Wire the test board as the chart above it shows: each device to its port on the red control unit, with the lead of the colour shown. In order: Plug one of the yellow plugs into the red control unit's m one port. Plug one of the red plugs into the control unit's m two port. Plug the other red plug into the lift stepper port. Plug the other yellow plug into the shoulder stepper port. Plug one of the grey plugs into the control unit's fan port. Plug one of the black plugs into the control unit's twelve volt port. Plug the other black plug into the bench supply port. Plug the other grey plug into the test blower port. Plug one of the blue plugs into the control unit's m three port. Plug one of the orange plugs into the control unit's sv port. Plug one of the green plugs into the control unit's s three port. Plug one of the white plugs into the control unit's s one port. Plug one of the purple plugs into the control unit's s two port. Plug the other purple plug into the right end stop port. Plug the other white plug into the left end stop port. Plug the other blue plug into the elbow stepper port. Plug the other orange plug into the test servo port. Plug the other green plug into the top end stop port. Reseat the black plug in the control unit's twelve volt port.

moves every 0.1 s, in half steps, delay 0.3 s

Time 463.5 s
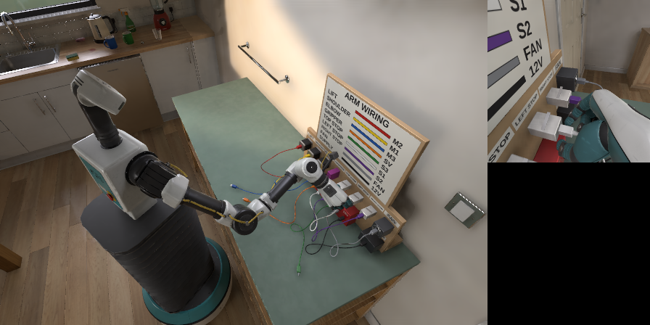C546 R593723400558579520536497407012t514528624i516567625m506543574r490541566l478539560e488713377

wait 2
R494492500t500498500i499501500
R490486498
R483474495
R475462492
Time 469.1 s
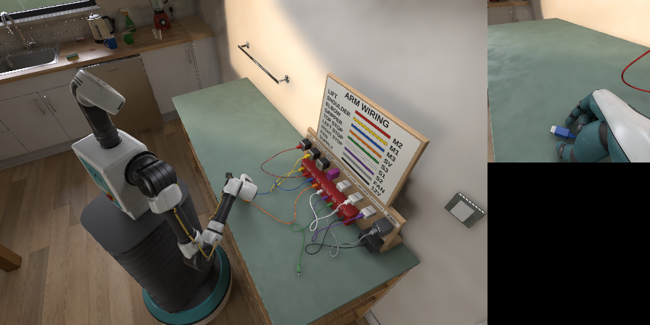C546 R478762454448581526545500590014t515526624i515568625m506543574r490540566l478539560e448734354

Ri500496500
Rt499503500i500495500
Rt499503500i500495500
Ri500494500
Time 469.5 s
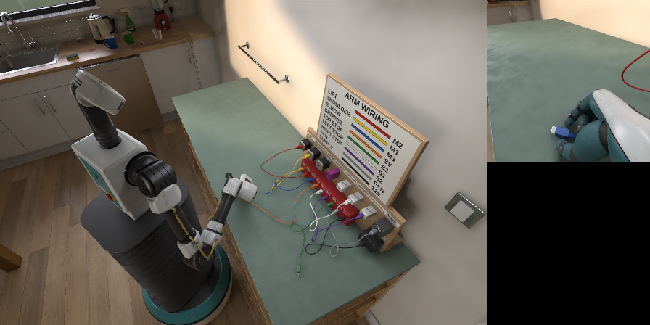C546 R478762454448581527545500589010t516529624i515566625m506543574r490540566l478539560e447735354

Rt499503500i500494500
Rt500503500i501494500
Rt500504500i501493499
Rt500499500i501492499
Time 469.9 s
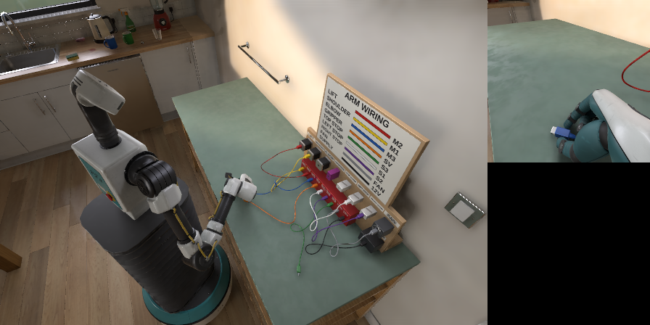C546 R478762454448581527545500589005t516531624i515561626m506543574r490540566l478539560e447735354

Rt500505498i501492497
Rt501517494i503482492m500500498r500500497l501500498
Rt502529488i505473486m501500497
R497498501t503531487i506472486r500500497l501500497
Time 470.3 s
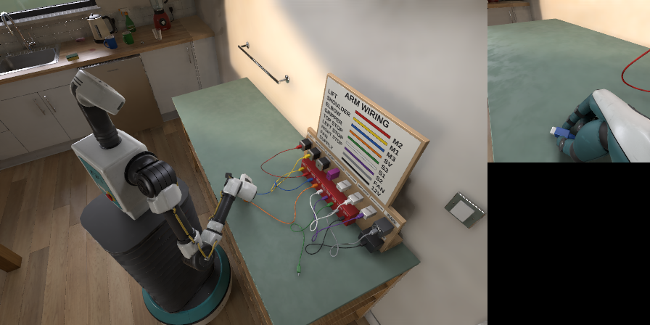C546 R478762454448581527545500589002t516532624i516556626m506543574r490540566l478539560e447735354

R499492502m500500497r500500497l501500497
R501474503t502527489i505475488m500500497r500500497
R501450503500502500500t501518493i503482492m500500497r500500497l500500498
R511430500500510500500t500513496i502487495m500500497r500500497l500500498
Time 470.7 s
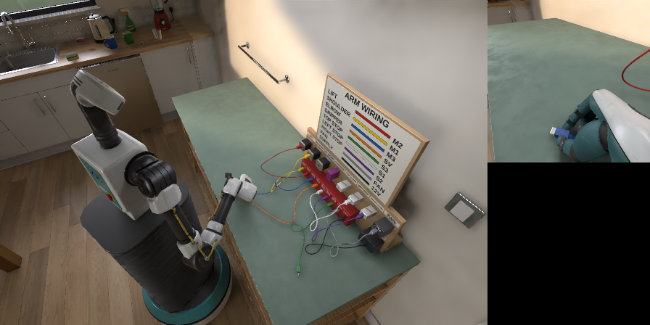C546 R478762454448581526545500589000t516534624i516555625m507543571r490540563l479539557e447735354

R524416499500520500500m500500497l500500498
R542412498500532500500t501513496m500500497r500501497l500501498
R560416497500544500500m500500497l500501498
R571424495499552502500t502517494i503484493m500500497
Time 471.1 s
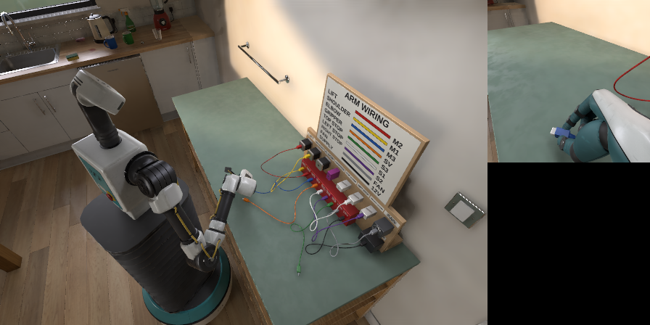C546 R481749454450581530552500586001t515533624i516556626m506544567r491540559l479539554e455730350

R574432494499558502500t502520493i503481492m500501498r499501499l500501499
R574438494500562500500t502523491i504478490m500501498l500501499
R577442493498564499500t503525489i505475488r499501499
R575448492498562499500t504528488i506473486r500502499l500501499
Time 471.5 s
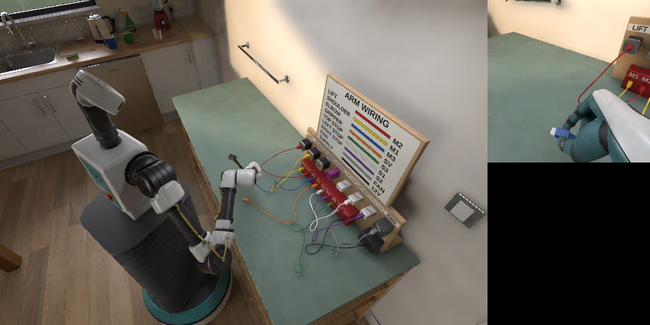C546 R495733453462581545578501563001t515534624i516556625m507544564r490541557l479541552e467720343

R575452492498564499500t504529487i506471485
R576460491498566499500
R571466491498564499500
R569472490498564499500
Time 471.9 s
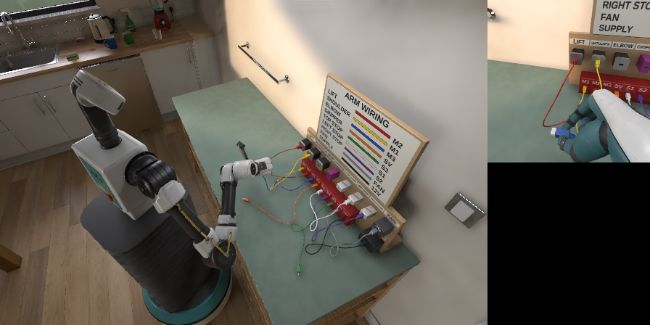C546 R514721451489581557598501517001t515534624i516556625m507545563r490543556l478542551e467725354

R567476491497564501500
R562480492497564501500
R560484491497564501500
R557492489497564501500
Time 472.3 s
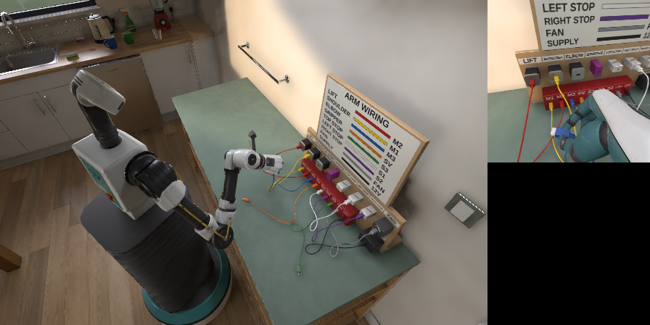C546 R528716448512581557598501478001t515534624i516556625m507545563r490543556l478542551e464733380

R554498490497564501500
R553502492498566499500
R551508493496564498500
R550518495497562501500
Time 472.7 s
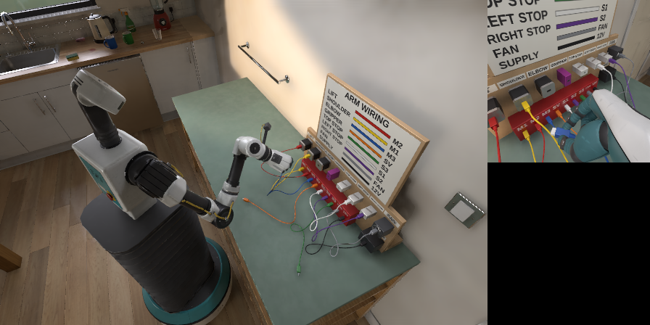C546 R542714445535582546578502438001t515534624i516556625m507545563r490543556l478542551e464731400

R551526498497558501500
R549530501498546499500t504525489i505474487
R546530509498532499500t503517494i503482493
R537524511500518500500t502512496i502487495
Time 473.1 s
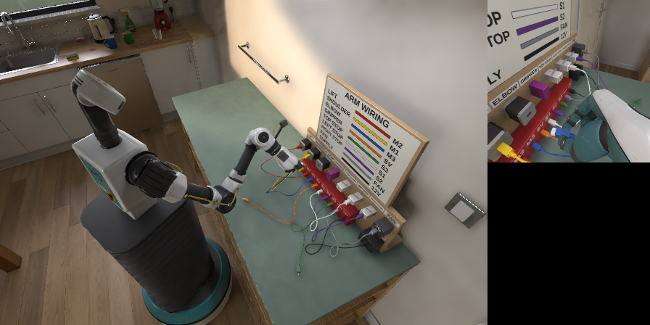C546 R554718442551583525544501410001t515534624i516556625m507545563r490543556l478542551e468725412

R524512510t502515495i503484494
R511502505t502513496i503485494
R502498501t502512496i503486495
Rt502513496i502486495
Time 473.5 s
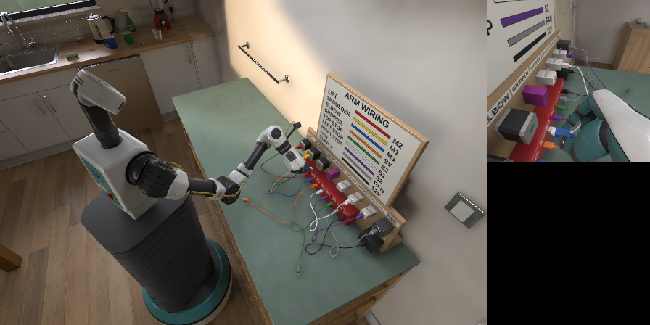C546 R562723444554583516529500404001t516534624i516557626m507545563r490543556l478542551e472720417

hold
hold
hold
hold
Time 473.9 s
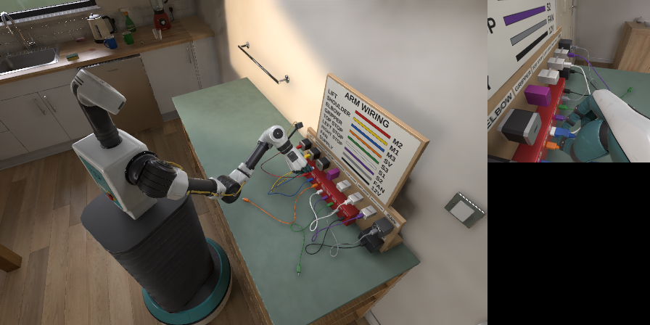C546 R563724444554583517529500404002t516534624i517556626m507545563r490543556l478542551e472719417

R496494498
hold
hold
hold
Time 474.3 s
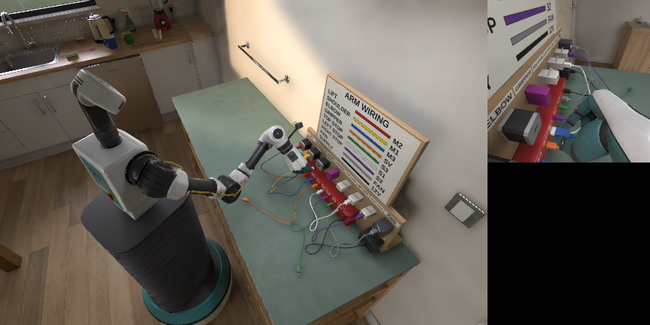C546 R563724444554583517529500404002t516534624i516556626m507545563r490543556l478542551e472719417

hold
hold
R503496503
R508498508499502497500
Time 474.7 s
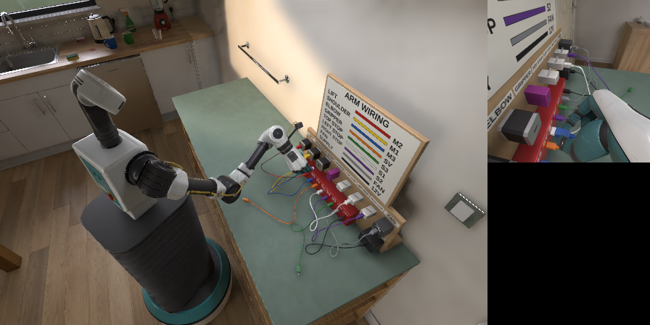C546 R563723444554583517529500404002t516534624i516556626m507545563r490543556l478542551e472719417

R516498513499504497500
R519498517500504496500
R516496513
R512496507
R507496503
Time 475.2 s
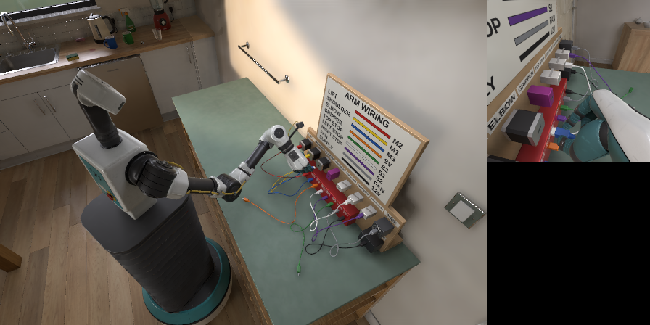C546 R566724446556582515527499404002t516534624i516556626m507545563r490543556l478542551e474717420

R506496502
R503494503
R501496503
Rt502515495i502485494
